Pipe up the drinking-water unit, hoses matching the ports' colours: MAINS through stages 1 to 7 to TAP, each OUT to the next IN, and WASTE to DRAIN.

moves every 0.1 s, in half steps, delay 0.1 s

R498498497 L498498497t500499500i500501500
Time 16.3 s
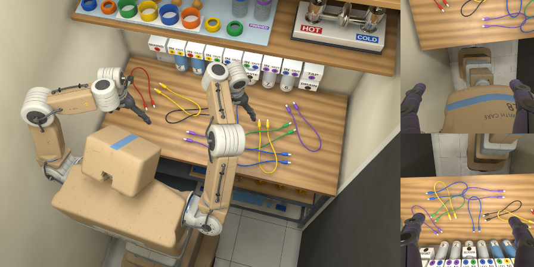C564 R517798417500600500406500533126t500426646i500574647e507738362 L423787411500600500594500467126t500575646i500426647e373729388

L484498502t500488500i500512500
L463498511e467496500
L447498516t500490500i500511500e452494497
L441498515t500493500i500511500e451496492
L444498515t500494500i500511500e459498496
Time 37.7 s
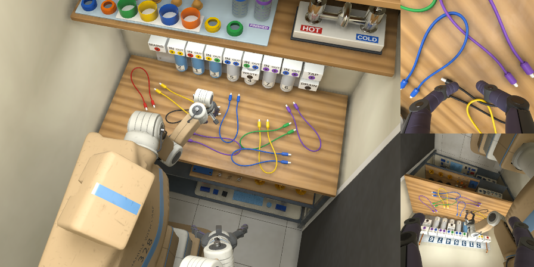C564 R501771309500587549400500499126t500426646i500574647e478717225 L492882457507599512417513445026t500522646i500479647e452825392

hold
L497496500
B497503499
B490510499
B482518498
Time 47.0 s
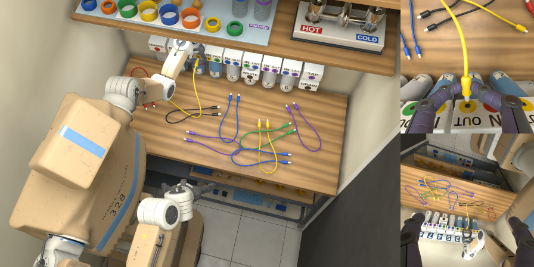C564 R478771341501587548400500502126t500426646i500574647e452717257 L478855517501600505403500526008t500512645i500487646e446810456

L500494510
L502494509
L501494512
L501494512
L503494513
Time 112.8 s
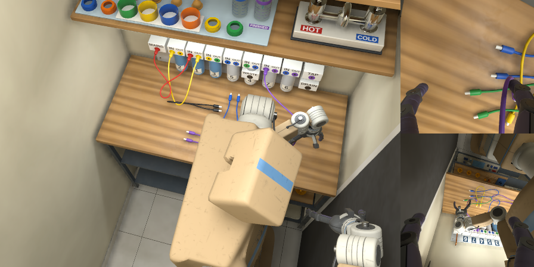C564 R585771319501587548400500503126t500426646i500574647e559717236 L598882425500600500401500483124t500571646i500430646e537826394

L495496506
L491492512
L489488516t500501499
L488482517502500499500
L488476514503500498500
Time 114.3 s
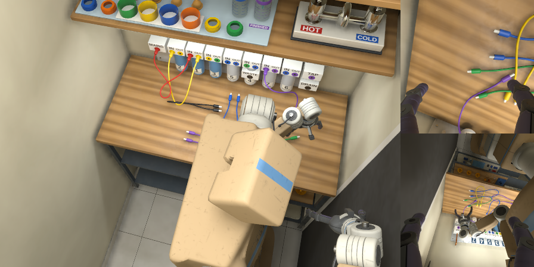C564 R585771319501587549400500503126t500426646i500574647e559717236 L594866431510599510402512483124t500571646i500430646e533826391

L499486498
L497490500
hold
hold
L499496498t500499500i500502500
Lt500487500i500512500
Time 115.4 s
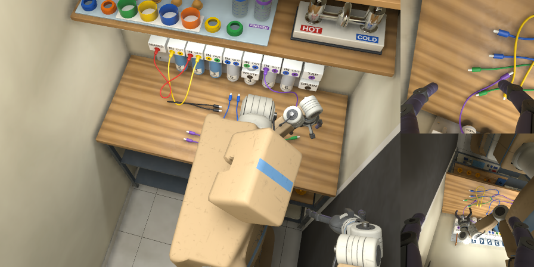C564 R585771319501587549400500503126t500426646i500574647e559717236 L594864431510599510402512483088t500555646i500450647e534826391

Lt500494500i500512500
Lt500492500i500512500
Lt500491500i500512500
Lt500491500i500512500
Lt500492500i500512500
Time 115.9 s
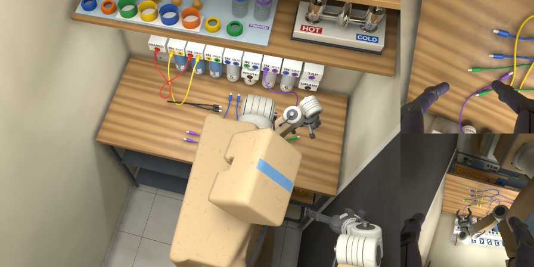C564 R585771319501587549400500503126t500426646i500574647e559717236 L594864431510599510402512483059t500543646i500468647e534826391

Lt500489500i500512500
Lt500488500i500505500
Lt500488500i500505500
Lt500488500i500503500
Lt500498499i500505499
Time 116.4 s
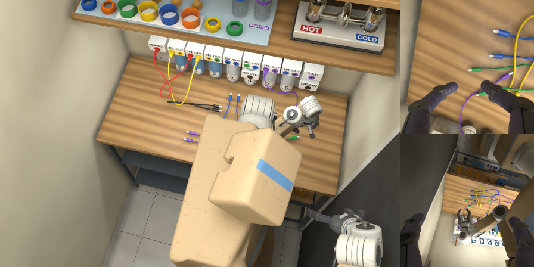C564 R585771319501587549400500503126t500426646i500574647e559717236 L594864431510599510402512483030t500526646i500479647e534826391

Lt500496498i500510497
Lt500498499i500502499
Lt500494500i500504499
Lt500495500i500503499
Lt500502501i500498501
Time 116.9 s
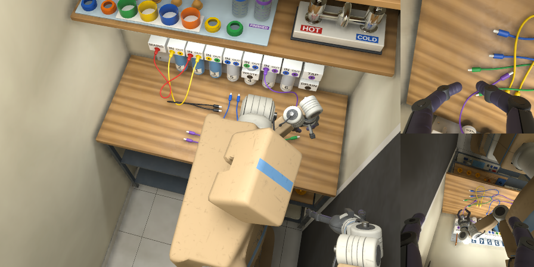C564 R585771319501587549400500503126t500426646i500574647e559717236 L594864431510599510402512483017t500519645i500486645e534826391

Lt500501501i500495502
L498504504
L500516510
L501524514499486498500t500499500
L502528516496466495500
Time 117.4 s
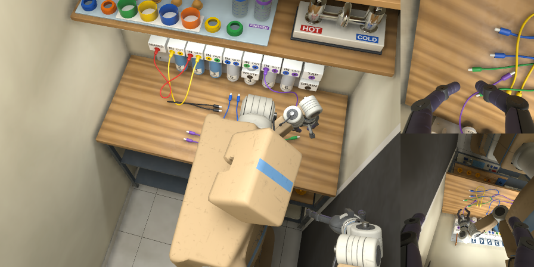C564 R585771319502587549400500503126t500426646i500574647e559717236 L595869434510599510403512477022t500520646i500481647e533826392

L501524514494446495500
L500520513492434493500
L500516510491428492500
L500514507491428492500
L500514507492428493500
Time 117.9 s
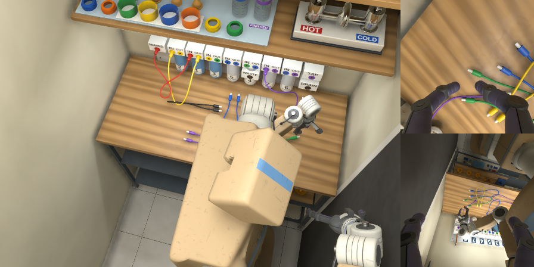C564 R585771319502587549400500503126t500426646i500574647e559717236 L596874437511599508435513425022t500520646i500481647e533826395

L500514510492428493500
L500518513495440494500
L501524514496458495500
L501524514498474497500
L501520512
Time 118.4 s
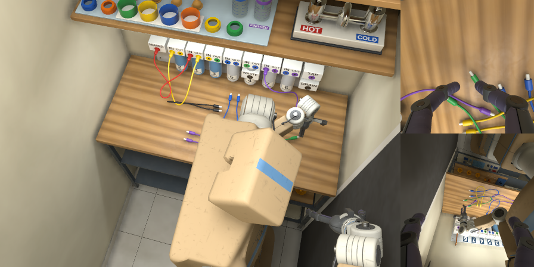C564 R585771319502587549400500503126t500426646i500574647e559717236 L597880440511599508470511405022t500520646i500481647e534826397

L500512507
hold
hold
hold
B500495500
B500482500
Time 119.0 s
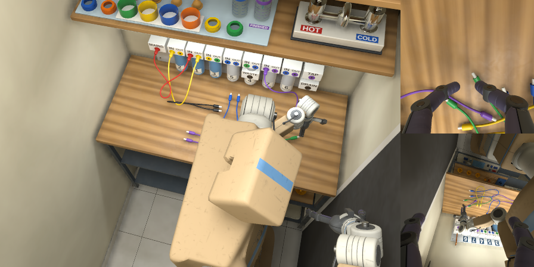C564 R585771319501587548400500503126t500426646i500574647e558717235 L597882441511599508471511405022t500520646i500481647e535826396

B500470500
B500464500
B500471500
B500484500
hold
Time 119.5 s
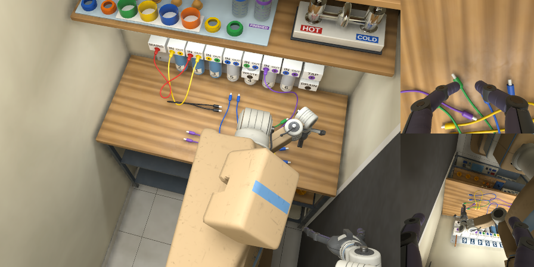C564 R581771302502587549400500503126t500426646i500574647e555717222 L593881425511599509471512405022t500520646i500481647e531826383

hold
hold
hold
hold
hold
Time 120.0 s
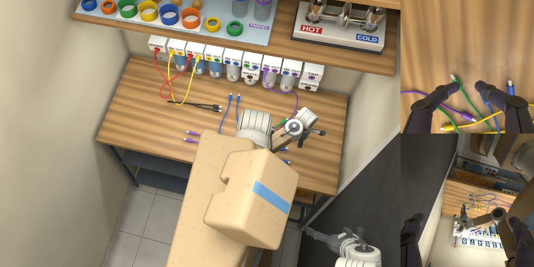C564 R582771305502587548400500503126t500426646i500574647e555717222 L594882428511599509471511405022t500520646i500481647e531826383

hold
hold
R497498502 L483498501
L464498495500496500500
L442496494496478501500
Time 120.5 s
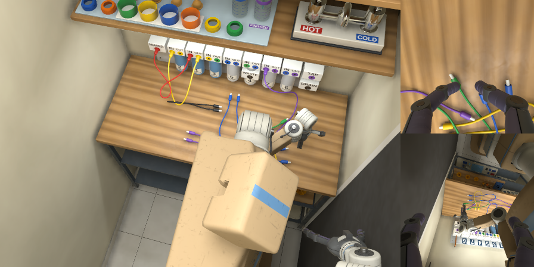C564 R582771305501587548400500503126t500426646i500574647e555717222 L592882428511599508471511405022t500520646i500481647e529826381

L429496496491458504500
L426496506486442508500
L432498517484430509500
L442496527486426511500
L450496536488426514500
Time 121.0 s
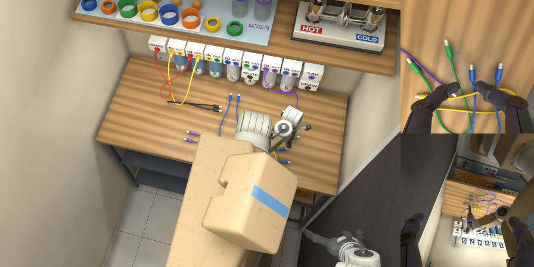C564 R581771305501587549400500503126t500426646i500574647e555717222 L575882429504600502517501401022t500520646i500481647e525826381

L458498547489426516500
L467506553492432516500
L478524544494448512500
L487540533497466510500
L495540516499482506500
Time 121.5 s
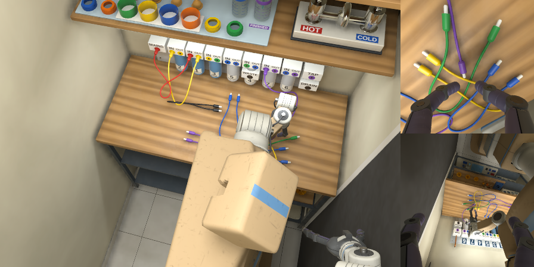C564 R581771305502587548400500503126t500426646i500574647e555717222 L566887441493599492570499428022t500520646i500481647e531825392

L496526505501494502500
L499512498
hold
hold
hold
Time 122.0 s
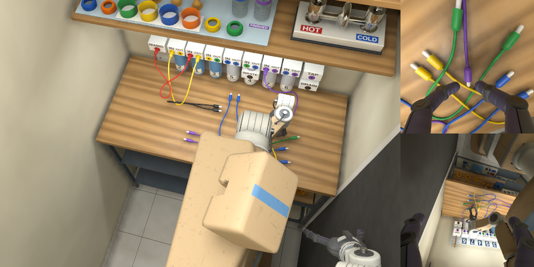C564 R581771305502587549400500503126t500426646i500574647e555717222 L566891442492599492572500430022t500520646i500481647e533825392

L498506497
L495514494
L497524492502498499500
L498532494502496499500
L498532497
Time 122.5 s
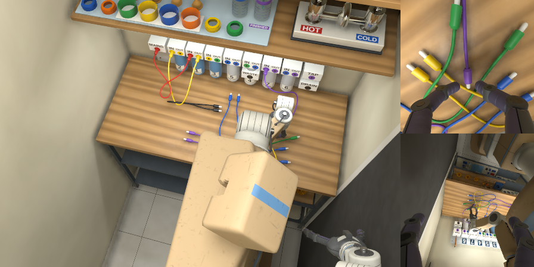C564 R581771305502587549400500503126t500426646i500574647e555717222 L566896441492599492573500431022t500520646i500481647e535825390

L496526498
L499516498
L498510497
hold
hold
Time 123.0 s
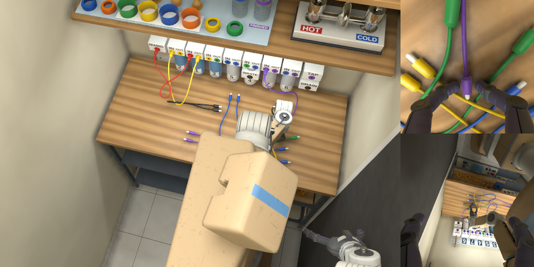C564 R581771305502587549400500503126t500426646i500574647e555717222 L566901441493599492573500431022t500520646i500481646e537825390

Li500499500
hold
Lt500496500i500504500
hold
Lt500495500
Lt500495500i500504500
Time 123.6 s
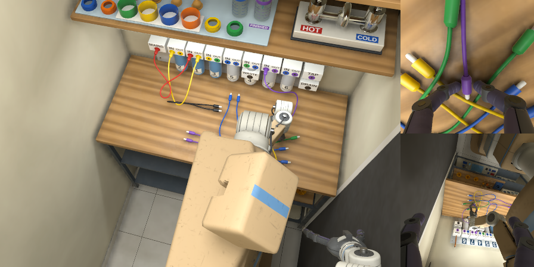C564 R581771305501587549400500503126t500426646i500574647e555717222 L566901441493599492573500431015t500516646i500484646e537825390

Lt500495500i500504500
Lt500495500i500505500
Lt500495498i500508497
Lt500486493i500521490
Lt500477488i500533481
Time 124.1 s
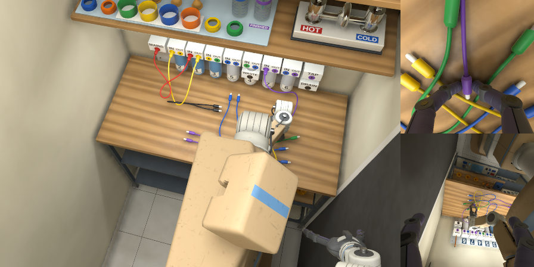C564 R581771305501587549400500503126t500426646i500574647e555717222 L566901441493599492573500431011t500514646i500487646e537825390

Lt500476487i500534480
L497496500t500476487i500534480
L497482500
L497462500502502499500
L492436499505518496500
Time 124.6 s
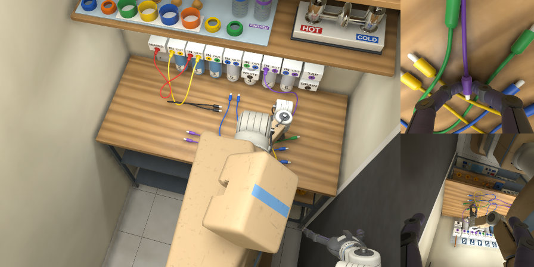C564 R582771305501587548400500503126t500426646i500574647e555717222 L566898441493599493572500431009t500513645i500487646e535825390

L489416499508538491500
L474412502510556490500
L459418506514566492500
L445430514515572496500
L444444523514574499500
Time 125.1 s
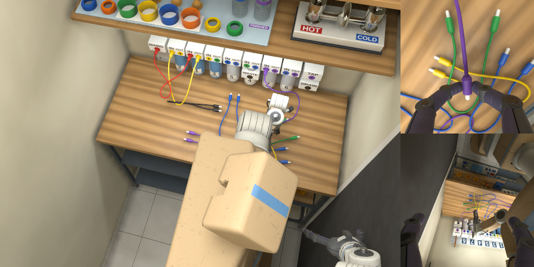C564 R581771305501587549400500503126t500426646i500574647e555717222 L558878443499600505532505405009t500513645i500487646e522826384

L454448532514578502500
L470446540514578505500
L487444545510576507500
L501444547509576508500
L514446547509576508500
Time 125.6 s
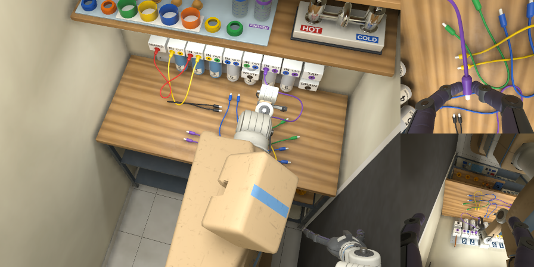C564 R581771305501587548400500503126t500426646i500574647e555717222 L553864454503599515464515408009t500513645i500487646e525826386

L521450547507578510500
L530456542506576511500
L542458541503576510500
L554466537500576510500
L563474533499574511500
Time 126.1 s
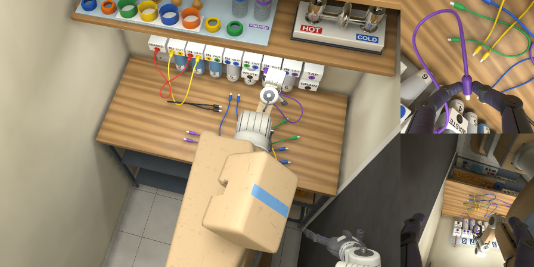C564 R581771305502587549400500503126t500426646i500574647e555717222 L564853466505599515409511460009t500513645i500487646e536824399

L570478529499576511500
L574480531497574510500
L573482542494568509500
L565484556494560509500
L549496563498542507500
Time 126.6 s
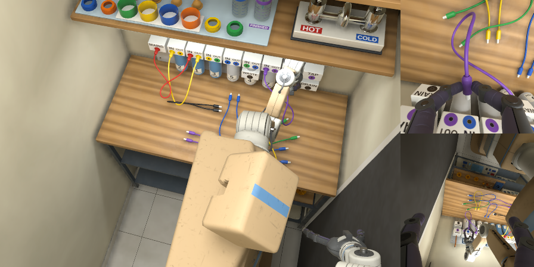C564 R582771305502587549400500503126t500426646i500574647e555717222 L583849478502600508402501520009t500513645i500487646e550814415

L529508561500524503500
L513514543500510500500
L504512525
L500508510
hold
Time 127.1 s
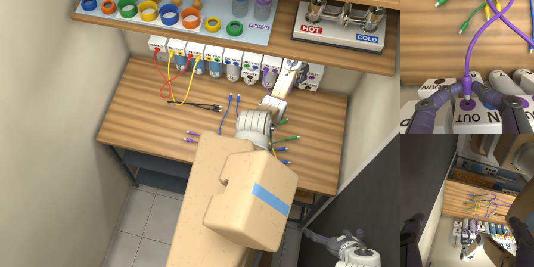C564 R581771305502587549400500503126t500426646i500574647e555717221 L587853487502600508404500527009t500513645i500487646e552807424

hold
hold
hold
hold
L499496506497498500500t500472484i500539474
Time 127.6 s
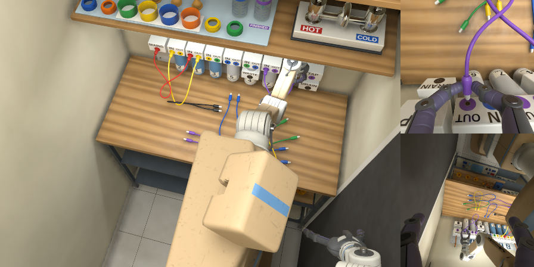C564 R581771305501587548400500503126t500426646i500574647e555717221 L587853487502600508404500526009t500513645i500487646e552807424

L501496512t500464476i500548460
L503496513497500500500t500463474i500550457
L501496512
L501494512
L500496510
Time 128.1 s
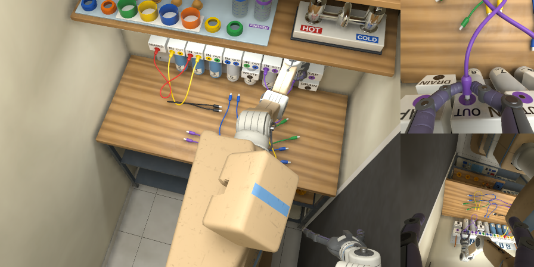C564 R581771305502587549400500503126t500426646i500574647e555717221 L588853490502600505403500526008t500512645i500487646e553803428

L502496516
L503496520
L504496522
L504496522
L505496526
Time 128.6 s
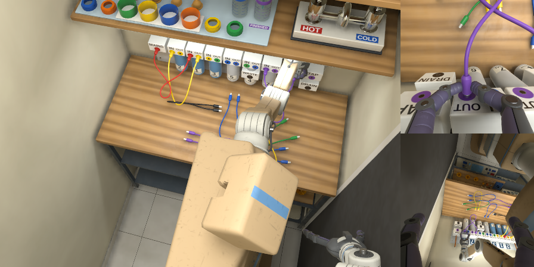C564 R581771304502587549400500503126t500426646i500574647e555717222 L588853492501600505404500526008t500512645i500487646e554799431

L506496528503498498500
hold
hold
L501496512
L500496503
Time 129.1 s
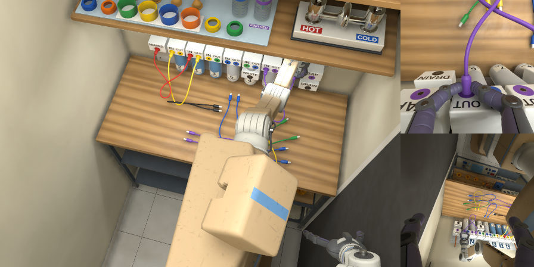C564 R581771304502587549400500503126t500426646i500574647e555717222 L588853493501600505403500526008t500512645i500487646e554798432

L499496498
L496496495
hold
hold
hold
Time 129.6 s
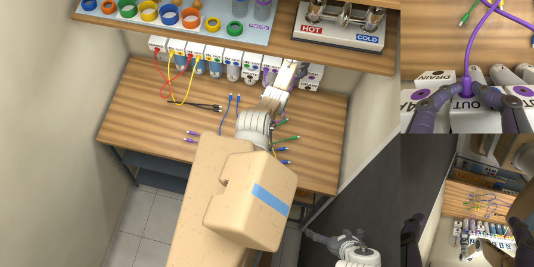C564 R582771305501587548400500503126t500426646i500574647e555717222 L588853493502600506403500526008t500512645i500487646e554800430

hold
hold
Le499492508
hold
Lt500467478i500547463e498486514
Lt500483492i500525487
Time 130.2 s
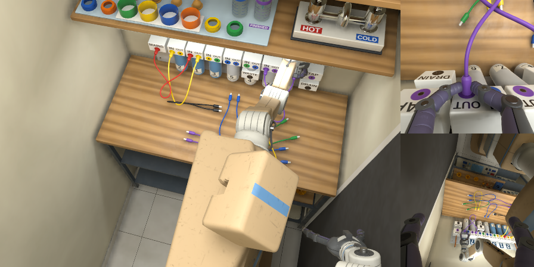C564 R581771305501587548400500503126t500426646i500574647e555717221 L588853493502600506403500526008t500512645i500487646e553799431

Lt500501500i500500501
L497494500t500502500i500498500
Lt500504500i500496500
L495488494
L493476485
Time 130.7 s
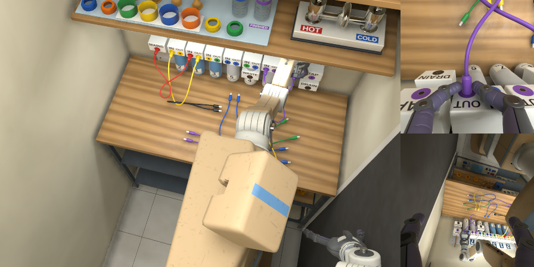C564 R582771305501587549400500503126t500426646i500574647e555717221 L588853493502600506403500525015t500516645i500484646e553799432

L490468464510504493500t500502500i500498500
L483466442523510485500
R496498495 L476474425534514479500t500502501e508582383
L467490412546518475500t500502501e496584350
L466506410552520475500e469574338
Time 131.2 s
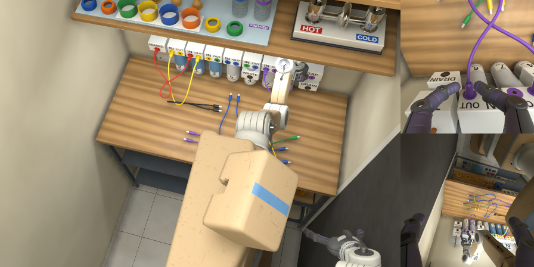C564 R582771305501587548400500503126t500426646i500574647e555717221 L585846481515596524406506533021t500519646i500481646e555816406

L472510431542516483500i500499500
L480510455527514489500
L483510468521512491500
L485510471520510493500
L490506470521510491500
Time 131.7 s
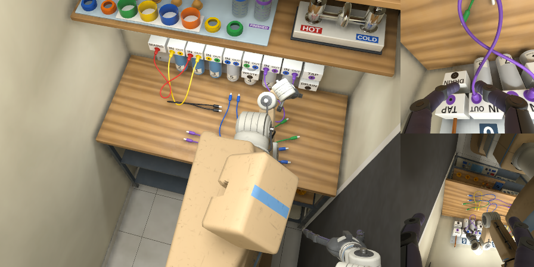C564 R582771305501587548400500503126t500426646i500574647e555717222 L580849467531581549412505547022t500520646i500481646e536826385

L488508461520512493500
L483520448516514495500
L478528441518516497500
L473530442519518498500e419468454
L476528443518518501500e449478441
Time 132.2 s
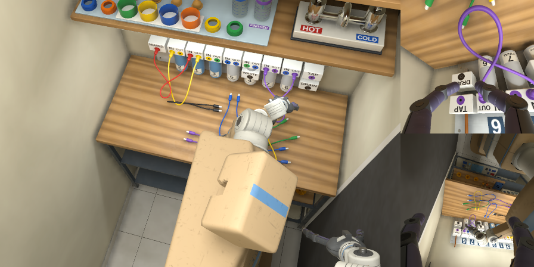C564 R581771305502587549400500503126t500426646i500574647e555717222 L577854456540571557418500558022t500520646i500480646e495818384

L475538431512522509500e450472471
L467560414501528522500e443464501
L463574412489530531500e456470528
L468578419478526534500e480484536
L475572431478520530500
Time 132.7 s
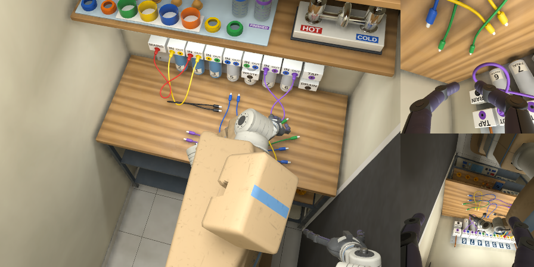C564 R581771305502587549400500503126t500426646i500574647e555717222 L570869436541577549435487575022t500520646i500480646e484811384

L482562443484514522500
L487542460491508512500
L491526472
L493512485498500501500
hold
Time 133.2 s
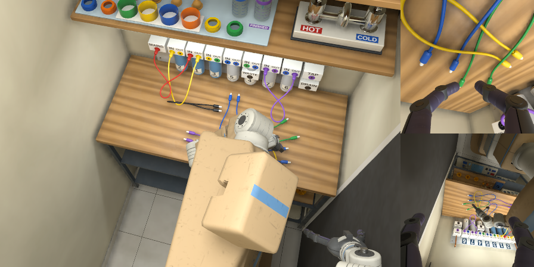C564 R582771305501587549400500503126t500426646i500574647e555717222 L566882424533586538444486581022t500520646i500480646e484812383

hold
hold
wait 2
L498498501
hold
hold
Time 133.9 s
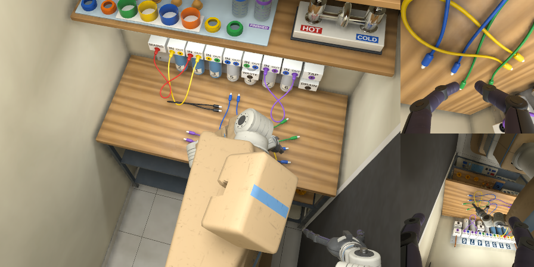C564 R581771305502587549400500503126t500426646i500574647e555717222 L566882424533587537444486581022t500520646i500480646e485812383

hold
B498500500
B490500500
B478501500
B465501499
B453501499
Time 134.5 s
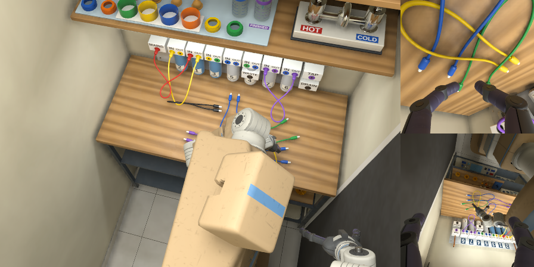C564 R575771307501587549400500503126t500426646i500574647e547717224 L559882426533587538444486581022t500520646i500480646e476812385

B444501499
L497498500 B437502499
B435502499
B435502499
B437502499
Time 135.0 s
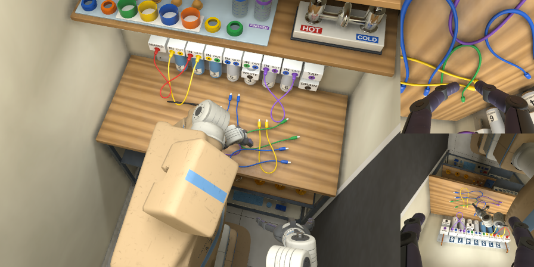C564 R539771316502587549400500503126t500426646i500574647e516717232 L524882435533587537444487582022t500520646i500480646e446812393

B442502499
B450501499
B462501499
B474501500
B488500500
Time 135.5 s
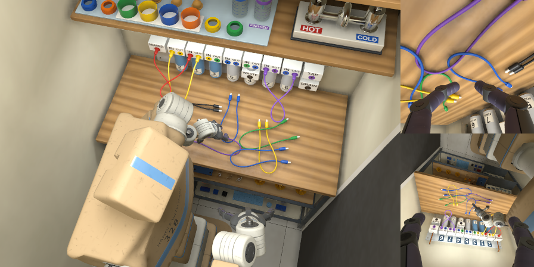C564 R518771321502587548400501504126t500426646i500574647e493717238 L504882441534586537444487582022t500520646i500480646e424812400

hold
hold
hold
hold
hold
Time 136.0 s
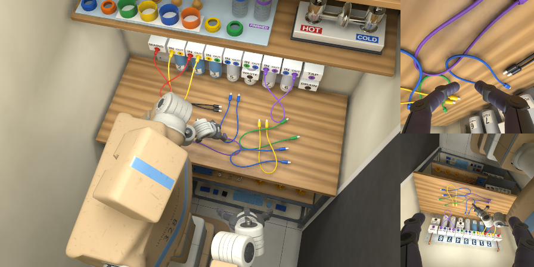C564 R519771321502587549400500504126t500426646i500574647e492717239 L505882440533587537444486582022t500520646i500480646e423812400

hold
hold
hold
L497490512
L493480530500502500500
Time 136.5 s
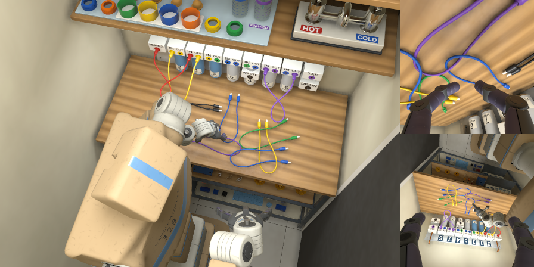C564 R519771321502587549400500504126t500426646i500574647e492717239 L505881442533587537444486582023t500520646i500480646e423812401

L488462557507512502500
L487450578510522507500
L488442593510536513500e489448634
L487446598507546522500
L485472599498552530500e543434661
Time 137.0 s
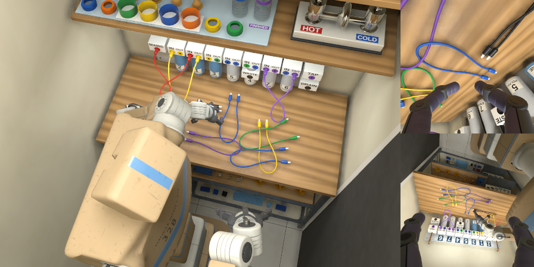C564 R519771321502587549400500504126t500426646i500574647e492717238 L502870462534587536467475591023t500520646i500480646e420801427

L486504597484550535500e574456630
L489540574471550535500e593474605
L492570549464548532500e608482588
L494578525470534523500
L495570514478522514500
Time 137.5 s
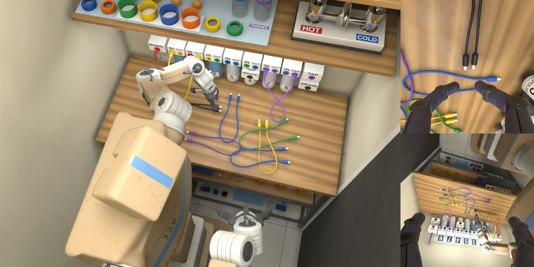C564 R520771321502587548400500504126t500426646i500574647e492718238 L500884478517598501514497599023t500520646i500480646e442794453

L492552503
L493532500497504502500
L494514499
hold
L499498498
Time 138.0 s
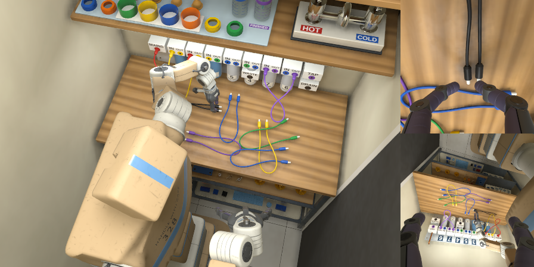C564 R519771321502587549400500504126t500426646i500574647e492717238 L500891479515599497518501598023t500520646i500480646e449796454

hold
hold
L499496498e503524480
Le506548462
Le515556453
